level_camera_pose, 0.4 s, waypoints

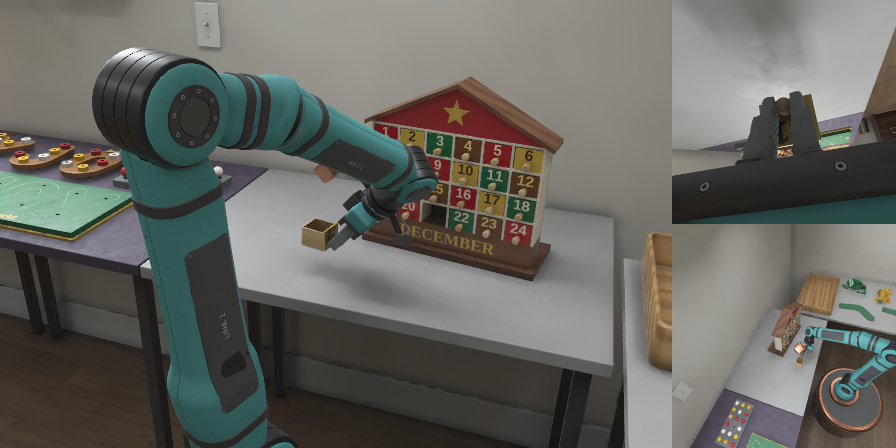R 8 598 1187, -56 76 33, -51 -1 -86, 13. Base. Camera 671, 0 43 90, 100 -1 0
R502649547444576533449499414013 B500500500

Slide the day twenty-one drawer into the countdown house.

R515648546470574560410500456010
